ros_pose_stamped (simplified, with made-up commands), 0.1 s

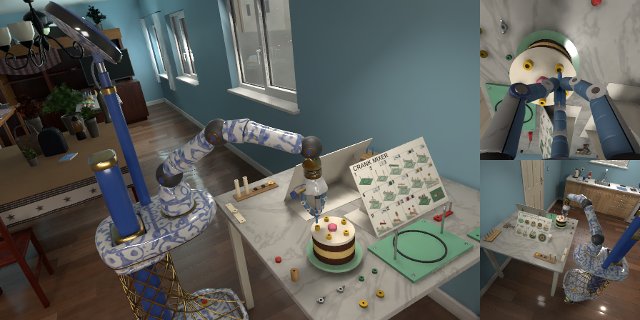R 456 -452 207, 1 0 -100, 37 93 0, 3, tips 0 -9 146, 7 4 146, -10 6 146. Base. Camera -101 -1224 876, 34 85 -41, 89 -43 -16
pose: {position: {x: 0.4556, y: -0.4522, z: 0.2067}, orientation: {x: 0.189, y: 0.982, z: 0.000, w: 0.004}}
gripper: {position: 0.0030}
thumb: {thumb_x: 0.0000, thumb_y: -0.0090, thumb_z: 0.1458}
index: {index_x: 0.0075, index_y: 0.0037, index_z: 0.1463}
middle: {middle_x: -0.0097, middle_y: 0.0055, middle_z: 0.1458}
base: {forward: 0.0000, left: 0.0000, turn_left: 0.000}

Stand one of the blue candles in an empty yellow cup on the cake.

pose: {position: {x: 0.4551, y: -0.4532, z: 0.2033}, orientation: {x: 0.189, y: 0.982, z: 0.000, w: 0.004}}
gripper: {position: 0.0000}
thumb: {thumb_x: -0.0010, thumb_y: -0.0013, thumb_z: 0.1419}
index: {index_x: -0.0017, index_y: -0.0005, index_z: 0.1412}
middle: {middle_x: 0.0001, middle_y: 0.0002, middle_z: 0.1404}
base: {forward: 0.0000, left: -0.0001, turn_left: 0.000}
